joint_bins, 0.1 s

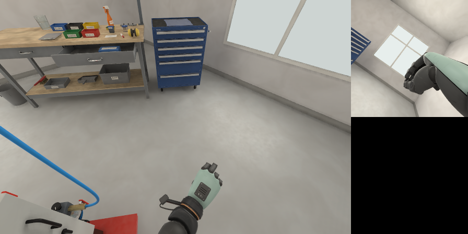R joints -20 -8 134 0 -40 0, 463 186 715, 72 26 -65, 61 22 76, 6, tips 15 36 124, 21 58 125, 5 56 124, -12 43 55, -28 41 50. Torso joints 143. Base. Head 57 46. Camera 243 68 1221, 38 59 -72, 84 -54 0

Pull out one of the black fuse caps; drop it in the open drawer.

128 128 128 127 128 128 0 128 127 128 128 128 128 128 128 128 128 128 128 128 128 128 128 128 131 135 128 128
